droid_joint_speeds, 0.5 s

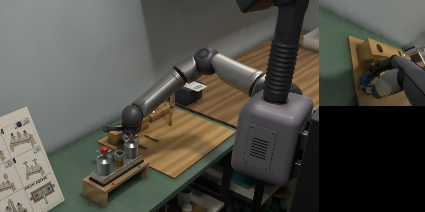R joints 100 21 48 85 -111 -73 130, 559 -131 24, 0 0 -100, 54 -84 0, 15, tips 13 25 105, 20 53 106, 6 52 105, -8 34 54. Torso joints 771. Base. Camera -210 1127 928, 41 -79 -45, -87 -49 7

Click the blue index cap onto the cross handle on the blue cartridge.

[0.27, 0.09, 0.11, 0.24, 0.13, -0.18, -0.09, 1.00, 0.000, 0.000, 0.000, 0.000, -0.004, -0.002, 0.000, -0.002, -0.001, 0.000, 0.000, -0.006, 0.003, 0.000, 0.000, 0.000]
